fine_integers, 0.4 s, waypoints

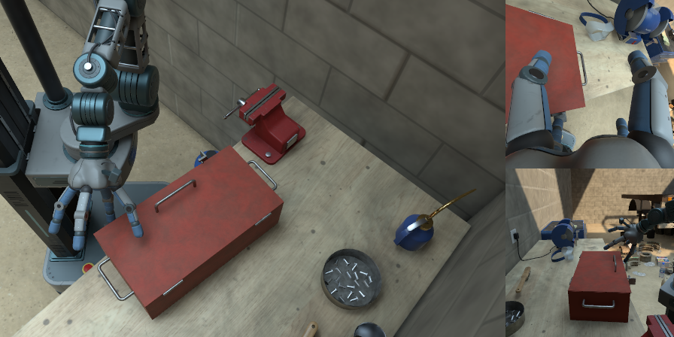R 160 -347 167, -2 -76 -65, -99 9 -7, 160, tips 0 -93 158, 93 0 158, 0 93 158, -95 0 157. Camera 422 -748 1102, 8 51 -86, 100 -5 7
15967,-34653,16719,16012,-18178,8191,16040,0,-9335,15752,9313,0,15761,0,9320,15759,-9459,0,15703

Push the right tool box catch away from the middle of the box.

15766,-34730,16255,15997,-18151,8213,16040,0,-9326,15756,9309,0,15763,0,9309,15763,-9309,0,15763
